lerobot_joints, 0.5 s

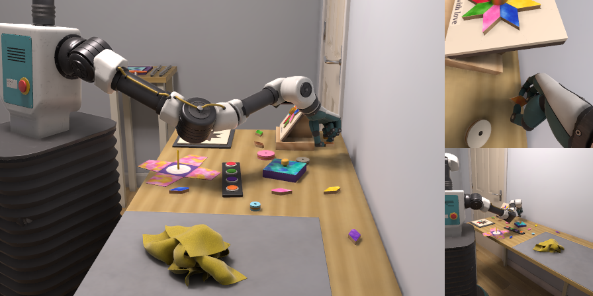R joints 29 58 72 44 -62 -14, 498 -687 37, -4 -30 -95, 99 -11 0, 10, tips 17 29 107, 18 64 108, 7 44 66, -10 41 59, -21 41 53. Torso joints 246. Base. Camera -908 -1295 568, 77 55 -33, 58 -82 -1
{"j1.pos": 28.9, "j2.pos": 58.5, "j3.pos": 71.9, "j4.pos": 44.3, "j5.pos": -62.3, "j6.pos": -13.9, "grip.pos": 11, "thumb_x.pos": 17.5, "thumb_y.pos": 28.7, "thumb_z.pos": 106.6, "index_x.pos": 17.7, "index_y.pos": 64.2, "index_z.pos": 107.9, "middle_x.pos": 6.6, "middle_y.pos": 43.7, "middle_z.pos": 65.7, "ring_x.pos": -9.7, "ring_y.pos": 41.3, "ring_z.pos": 58.8, "little_x.pos": -21.2, "little_y.pos": 40.7, "little_z.pos": 53.1, "t1.pos": 245.9, "forward.pos": 0.0, "left.pos": 0.0, "turn_left.pos": 0.0}

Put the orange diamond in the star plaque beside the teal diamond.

{"j1.pos": 28.0, "j2.pos": 56.9, "j3.pos": 77.6, "j4.pos": 35.0, "j5.pos": -67.3, "j6.pos": -2.0, "grip.pos": 7, "thumb_x.pos": 17.4, "thumb_y.pos": 30.6, "thumb_z.pos": 105.5, "index_x.pos": 18.5, "index_y.pos": 60.3, "index_z.pos": 106.1, "middle_x.pos": 6.6, "middle_y.pos": 43.7, "middle_z.pos": 66.7, "ring_x.pos": -9.9, "ring_y.pos": 41.4, "ring_z.pos": 58.2, "little_x.pos": -21.2, "little_y.pos": 40.8, "little_z.pos": 54.2, "t1.pos": 245.9, "forward.pos": -0.3, "left.pos": 0.1, "turn_left.pos": 0.0}
